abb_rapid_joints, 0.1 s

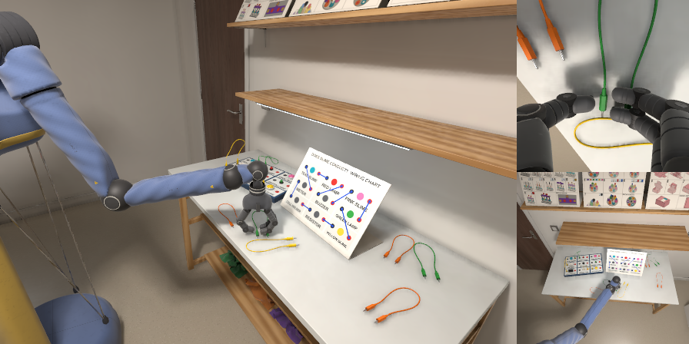R joints 6 19 71 86 0 -105 -4, 296 -943 14, 0 -1 -100, 37 -93 0, 20, tips 0 -22 159, 15 21 160, -15 21 160. Torso joints 890. Base. Camera -559 -1192 691, 87 25 -42, 28 -96 1
MoveAbsJ [6.2,19.1,71.1,85.6,0.1,-105.0,-3.7], vmax, fine, tool0;
g_MoveTo 20.5;
Set_thumb [0.0,-22.0,158.7];
Set_index [15.2,21.0,160.5];
Set_middle [-15.2,20.9,160.1];
Set_torso [890.4];
Set_base [0.0,0.0,0.0];

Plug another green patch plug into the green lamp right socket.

MoveAbsJ [6.1,19.0,71.0,85.3,0.3,-104.7,-3.4], vmax, fine, tool0;
Set_thumb [0.0,-22.6,159.1];
Set_index [15.2,21.7,160.3];
Set_middle [-15.2,21.2,160.2];
